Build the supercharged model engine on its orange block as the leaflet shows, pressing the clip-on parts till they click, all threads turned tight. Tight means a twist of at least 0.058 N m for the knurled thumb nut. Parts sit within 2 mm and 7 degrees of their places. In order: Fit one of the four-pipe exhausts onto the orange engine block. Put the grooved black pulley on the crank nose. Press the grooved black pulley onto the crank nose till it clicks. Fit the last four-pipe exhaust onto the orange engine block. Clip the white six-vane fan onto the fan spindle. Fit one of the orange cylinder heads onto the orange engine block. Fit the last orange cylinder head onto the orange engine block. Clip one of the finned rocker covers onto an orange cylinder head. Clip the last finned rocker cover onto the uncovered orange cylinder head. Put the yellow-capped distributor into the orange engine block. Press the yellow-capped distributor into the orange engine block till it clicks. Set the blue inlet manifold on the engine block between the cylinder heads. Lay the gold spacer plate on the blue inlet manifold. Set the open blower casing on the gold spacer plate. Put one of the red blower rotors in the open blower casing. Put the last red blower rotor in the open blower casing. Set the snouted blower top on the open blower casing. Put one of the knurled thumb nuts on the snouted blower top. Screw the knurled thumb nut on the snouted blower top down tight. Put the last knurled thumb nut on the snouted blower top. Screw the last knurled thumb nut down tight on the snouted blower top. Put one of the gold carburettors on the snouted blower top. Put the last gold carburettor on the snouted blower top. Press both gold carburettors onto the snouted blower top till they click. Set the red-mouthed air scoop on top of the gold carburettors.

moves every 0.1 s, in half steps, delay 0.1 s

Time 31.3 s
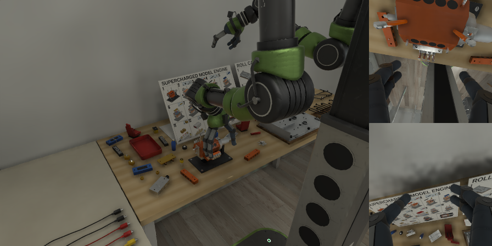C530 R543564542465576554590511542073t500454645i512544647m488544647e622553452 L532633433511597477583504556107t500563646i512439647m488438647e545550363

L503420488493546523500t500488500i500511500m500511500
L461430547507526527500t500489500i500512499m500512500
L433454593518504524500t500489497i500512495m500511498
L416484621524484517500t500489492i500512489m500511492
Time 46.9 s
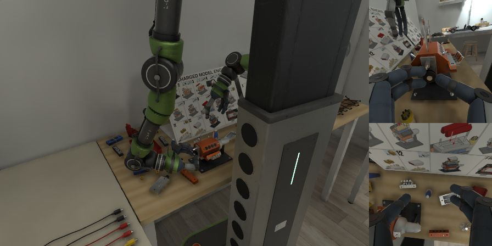C530 R530628495485598510576505565073t500454645i512544647m488544647e613550445 L507645442579515559556521420014t500516629i512484630m488486631e483553417

hold
hold
Lm500503499
hold
hold
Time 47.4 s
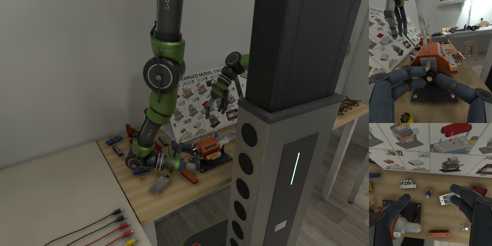C530 R530628495485598510576505565073t500454645i512544647m488544647e613550445 L508645443579515559556521420014t500516628i512485630m488486632e484553417

Lt500499499i500501499m500501499
Lt500499500i500500501m500499500
Lt500502500i500498500m500498500
Lt500503500i500497500m500497500
Lt500504500i500496500m500496500
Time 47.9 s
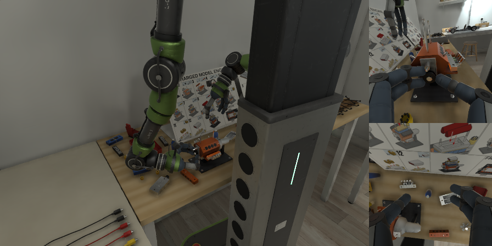C530 R530628495485598510576505565073t500454645i512544647m488544647e613550445 L508645443579514559556521420016t500517629i512484630m488484632e484553417

Lt500505500i500495500m500493499
Lm500495499
Lt500502501
hold
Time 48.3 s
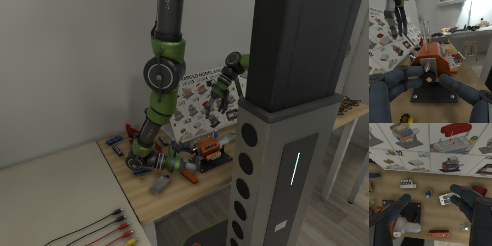C530 R530628495485598510576505565073t500454645i512544647m488544647e613550445 L508645443579515559556521420027t500523629i512479630m488478631e485553417

hold
L497500497
L490500493
L479500486
L468500480
L460498486
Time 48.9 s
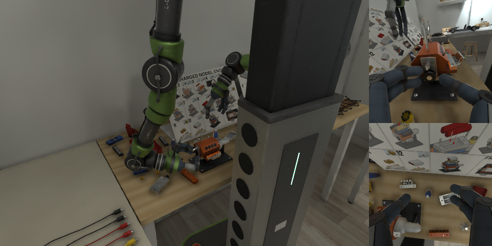C530 R530628495485598510576505565073t500454645i512544647m488544647e613550445 L506645442579514559556521420028t500523630i512479630m488478631e483553417

L455490504
L460488515
L475490515
hold
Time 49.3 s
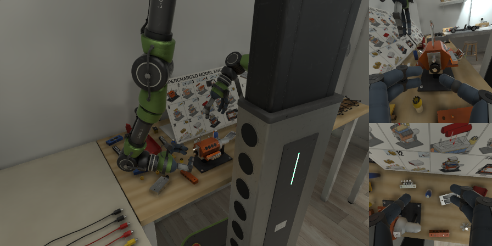C530 R530628495485598510576505565073t500454645i512544647m488544647e613550445 L500645442579515559556521420028t500523630i512479630m488478631e476552418

hold
hold
hold
Lt500500507
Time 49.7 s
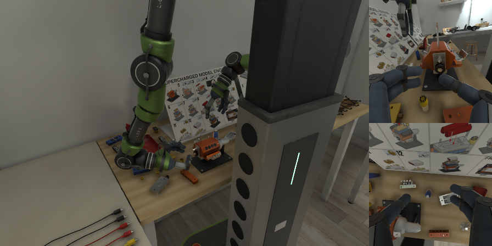C530 R530628495485598510576505565073t500454645i512544647m488544647e613550445 L498644443579515559556521420028t500523630i512479630m488478631e476552418

Lt500491506
Lt500491506
Lt500491506
Lt500497506
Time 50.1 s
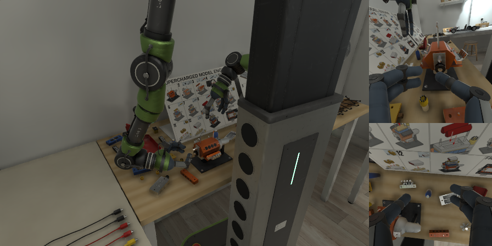C530 R530628495485598510576505565073t500454645i512544647m488544647e613550445 L498644443579515559556521420021t500516637i512479630m488478631e475552418

Lt500502507
Lt500505505
hold
hold
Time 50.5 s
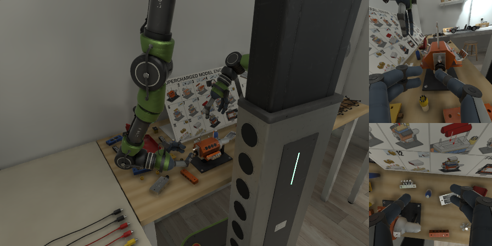C530 R530628495485598510576505565073t500454645i512544647m488544647e613550445 L498644443579515559556521420023t500518645i512479630m488478631e475552418

hold
L502500501
L504500501
L506500502
L509500505
L511498505
L515498506t500501501
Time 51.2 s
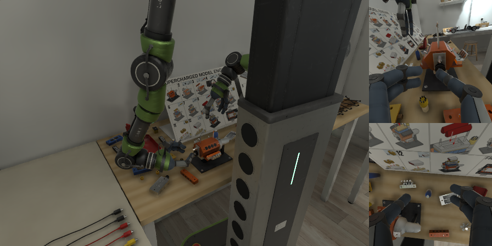C530 R530628495485598510576505565073t500454645i512544647m488544647e613550445 L499644443580515559556521420023t500518645i512479630m488478631e476552418

L517498507
L518500509t500502502
L518500509t500503503
L518500509t500504503
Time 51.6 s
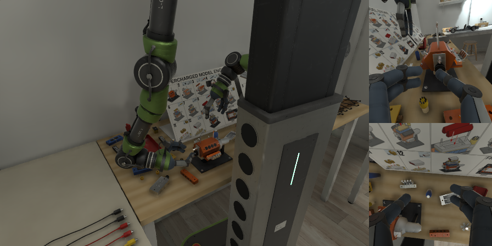C530 R530628495486598510576504565073t500454645i512544647m488544647e613550445 L499644443580515558555522419023t500518645i512479630m488478631e478553418

Lt500505503
Lt500506503
Lt500507502
hold
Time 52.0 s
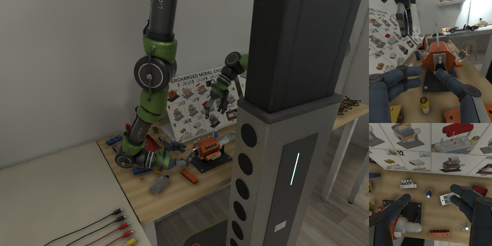C530 R530628495486598510576504565073t500454645i512544647m488544647e613550445 L499644443580515558554522419023t500519646i512479630m488478631e479553418

Lt500507501
Lt500506501
Lt500506501
R499502498 Lt500516499i500489501m500490500
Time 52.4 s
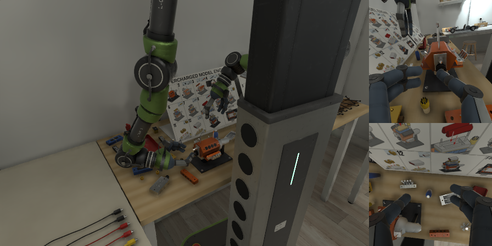C530 R530628495486598510576504565073t500454645i512544647m488544647e613550445 L499644444580515558554522419025t500520645i512479630m488478631e479553418

R475510486495494494500 L516500503t500514487
R448526470491488489500 L509500498t500516495i500493500m500494500
R420552454489484482500 L490502493t500511504i500500499m500501499
R407576439487482480500 L463504491501498504500t500501508i500505498m500505498
